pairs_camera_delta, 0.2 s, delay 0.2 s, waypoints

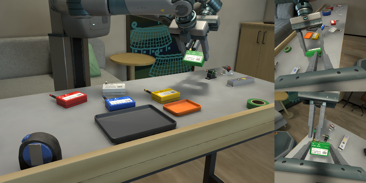R 230 -143 955, 35 53 77, 83 21 -52, 79. L 224 -181 989, -44 81 -38, -81 -18 56, 22. Camera 1095, 0 -94 -34

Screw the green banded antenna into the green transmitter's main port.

R: position x=+0 y=+0 z=+0 rotation rx=-0.4 ry=-0.3 rz=+0.0 grip=-14 | L: position x=+0 y=+0 z=+0 rotation rx=+21.0 ry=-39.4 rz=+18.4
